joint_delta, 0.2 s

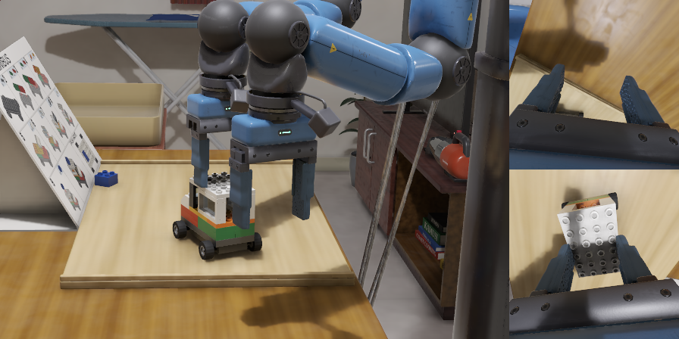R joints -52 27 69 0 -95 118, 396 190 127, 1 0 -100, 91 41 1, 56. L joints 37 -3 111 0 -109 -103, 343 416 145, 0 0 -100, 91 41 0, 74. Torso joints 800. Base. Camera 450 1410 482, -8 -96 -27, -100 8 2

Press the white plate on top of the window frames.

R503505460503524497489 L499506493500499501500 T499 B500500500
